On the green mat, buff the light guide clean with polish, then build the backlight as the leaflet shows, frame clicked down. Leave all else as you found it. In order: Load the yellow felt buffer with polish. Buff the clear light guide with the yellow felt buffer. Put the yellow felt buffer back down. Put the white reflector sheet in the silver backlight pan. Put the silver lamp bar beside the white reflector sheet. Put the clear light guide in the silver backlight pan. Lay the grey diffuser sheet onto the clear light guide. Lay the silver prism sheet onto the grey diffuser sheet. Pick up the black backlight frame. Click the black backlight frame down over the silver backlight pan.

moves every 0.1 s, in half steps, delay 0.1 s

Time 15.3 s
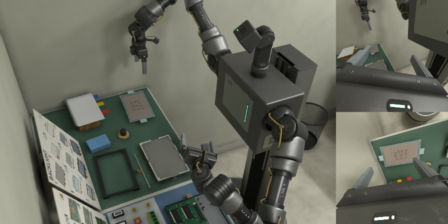C541 R464754634500600500539500408110e518660661 L528750502496509600594535501110e582778413

hold
R500498500 L500498500
R500492500e500492500 L500492500e500492500
R500482500e500482500 L500482500e500482500
R500474500e500474500 L500474500e500474500
R501466502e500466500 L501466502e500466500
R500458500e500460500 L501460502e500460500
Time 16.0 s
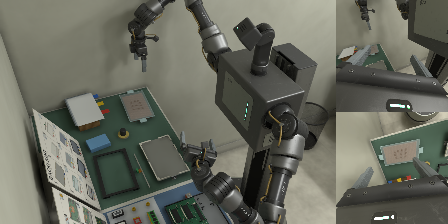C541 R464750634500600500539500408110e518657660 L527746502496509600594535501110e582775413

R500452500e502454499 L502452499e499456498
R502448499e503454498 L502448499e497454500
R502450499e504454499 L500450500e497454500
R500456500e500458500 L500456500e498458501
R500460500e500458500 L500458500e500458500
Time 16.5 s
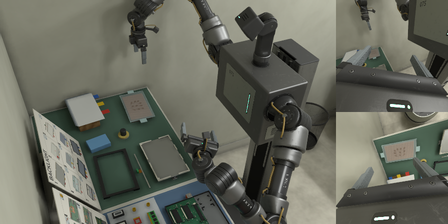C541 R464738634500600500539500408110e518645660 L528734502496509600594535501110e581763413

R500458500e500458500 L500458500e500458500
R500460500e500458500 L500460500e500458500
R500458500e500458500 L500458500e500458500
R500458500e500458500 L500458500e500458500
R500458500e500458500 L500458500e500458500
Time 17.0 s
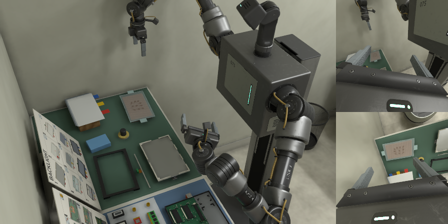C541 R464727634500600500539500408110e518635660 L528723502496509600594535501110e581752413

R500458500e500458500 L500458500e500458500
R500458500e500458500 L500458500e500458500
R500458500e500458500 L502458499e500458500
R500460500e500458500 L502460499e503460500
R501458502e500458500 L500458500e500458500
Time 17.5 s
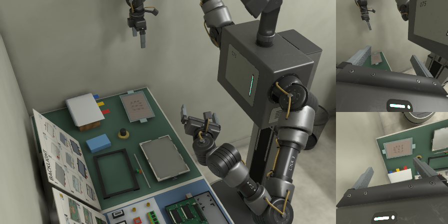C541 R464717634500600500539500408110e518623660 L527713502496509600594535501110e581741413

R501458502e501458502 L500456500e500458500
R500460500e498460501 L501460502e500458500
R502458499e500458500 L501458502e500458500
R502458499e500458500 L500460500e500458500
R500458500e500458500 L500458500e500458500
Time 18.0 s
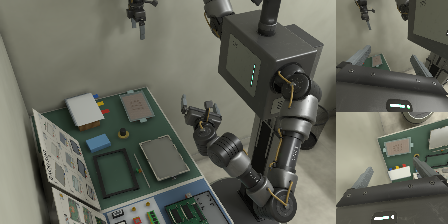C541 R464705634500600500539500408110e518613660 L528701502496509600594535501110e581730413

R500458500e500458500 L500458500e500458500
R500458500e500458500 L500458500e500458500
R500456500e500458500 L500456500e500458500
R500458500e500458500 L500458500e500458500
R500458500e500458500 L500458500e500458500
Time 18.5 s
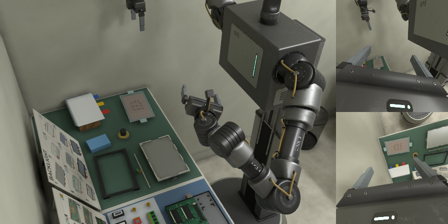C541 R464694634500600500539500408110e518601660 L528690502496509600594535501110e581719413

R500460500e498458501 L502460499e501460502
R500458500e498458501 L502458499e501458502
R500460500e498458501 L500460500e503458500
R500466500e497460502 L500466500e503460500
R502474499e497468502 L500474500e504468502
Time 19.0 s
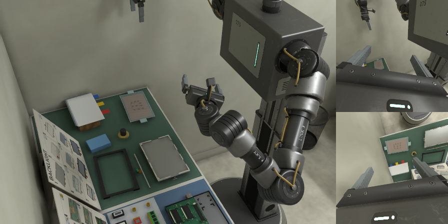C541 R464683634500600500539500408110e518590660 L528679502496509600594535501110e581708413

R502484499e498480501 L500482500e503480500
R500492500
hold
hold
hold
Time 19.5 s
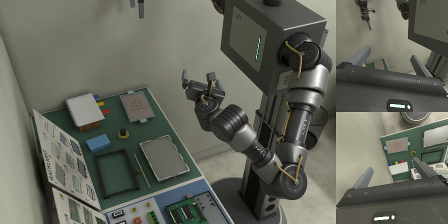C541 R464680634500600500539500408110e517586660 L528676502496509600594535501110e582704413

hold
B499500502
B496500510
B490500522
B484500535
R506494498 L509498498 B479499547
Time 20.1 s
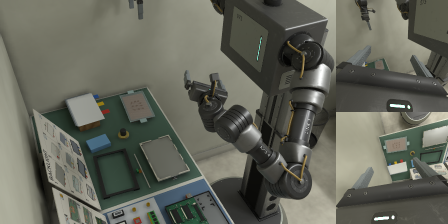C541 R463680630500600500542500409110e516586659 L530676501493509599594535504110e588703414

B475499559
R505496496 B472498564
B469498569
B468498572
B468498573
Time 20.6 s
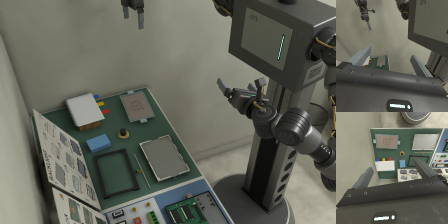C541 R462679603500600500561500421110e507586643 L558676493471509595590535525110e633703421

L501498502 B468498573
B470498568
B472498561
B476499552
R497502502 L494500502 B481499541
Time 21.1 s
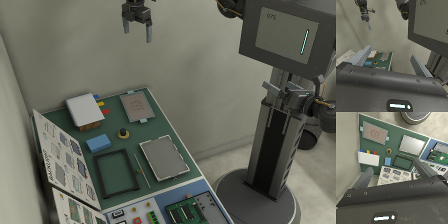C541 R470679573500600500580500440110e502586624 L592675492446509584580535548110e682703443

B486499531
B492499519
R497502500
R497502500
hold
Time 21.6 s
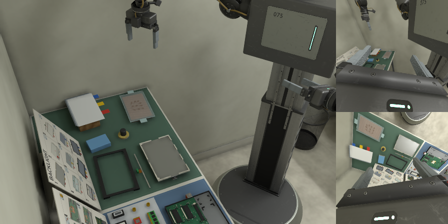C541 R474679564500600500586500448110e502586616 L603675495438509578575535556110e699703455

L498500501
hold
hold
hold
hold
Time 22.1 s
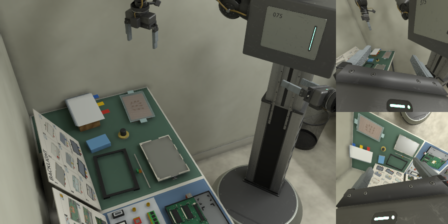C541 R474679564500600500586500448110e502586617 L603675495438509578575535556110e698704454

hold
hold
hold
R503500500
R505502494498494497500
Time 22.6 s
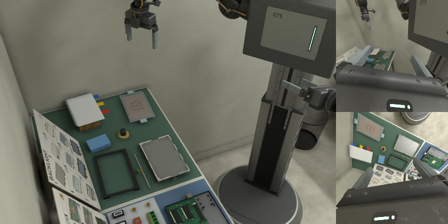C541 R474679564500600500586500448110e502586617 L603675494438509578575535556110e699704454

R511508484491486492500
R518512474486478488500e488514511
R527514465480470483500e488518514
R533514458473460480500e483524518
R539510449464454479500e476534525
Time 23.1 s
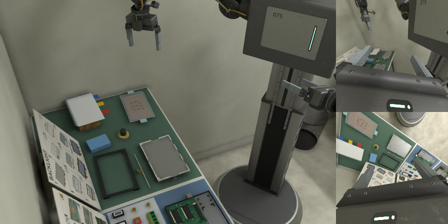C541 R478682558509599491592488462110e499589619 L603675494438509578575535556110e699704454

R541506445458448481500e473540528
R541504445451442484500e471548532
R532500446444442489500e471554534
R520498450438444497500e470560537
R504500452432448506500e471566542
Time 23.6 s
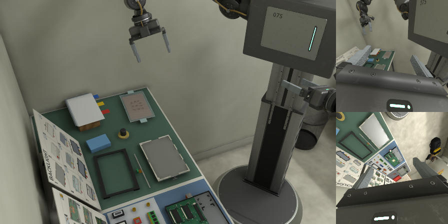C541 R487683544534587465594471517110e493599626 L603675494438509578575535556110e699704454

R483508458430458517500e472572543
R460520463432470529500e475578544
R438534471435482541500
R417552479444494552500
R402570489454502559500
